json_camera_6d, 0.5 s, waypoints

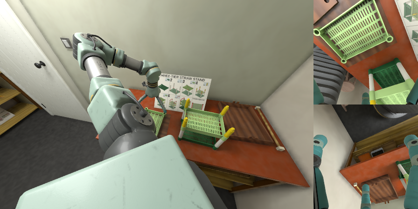R 430 304 230, 0 70 71, -38 -66 65, 142, tips 0 -82 147, 71 41 147, -71 41 147. L -22 -5 710, 0 70 71, 30 -68 67, 142, tips 0 109 127, 96 -55 129, -96 -55 129. Base. Head 67 46. Camera 699, 0 -70 -72
{"right": {"position": [0.430, 0.304, 0.230], "rotation": [-0.924, 0.274, -0.268, -0.383, -0.660, 0.647], "gripper": 0.142, "thumb": [0.000, -0.082, 0.147], "index": [0.071, 0.041, 0.147], "middle": [-0.071, 0.041, 0.147]}, "left": {"position": [-0.022, -0.005, 0.710], "rotation": [-0.954, -0.211, 0.215, 0.301, -0.680, 0.669], "gripper": 0.142, "thumb": [0.000, 0.109, 0.127], "index": [0.096, -0.055, 0.129], "middle": [-0.096, -0.055, 0.129]}, "base": [0.000, 0.000, 0.000], "head": [1.178, 0.794]}

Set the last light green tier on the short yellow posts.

{"right": {"position": [0.430, 0.304, 0.231], "rotation": [-0.924, 0.273, -0.269, -0.383, -0.660, 0.646], "gripper": 0.142, "thumb": [0.000, -0.082, 0.147], "index": [0.071, 0.041, 0.147], "middle": [-0.071, 0.041, 0.147]}, "left": {"position": [-0.032, 0.077, 0.809], "rotation": [-0.949, -0.223, 0.224, 0.316, -0.681, 0.660], "gripper": 0.142, "thumb": [0.000, 0.109, 0.127], "index": [0.096, -0.055, 0.129], "middle": [-0.096, -0.055, 0.129]}, "base": [0.000, 0.000, 0.000], "head": [1.175, 0.795]}
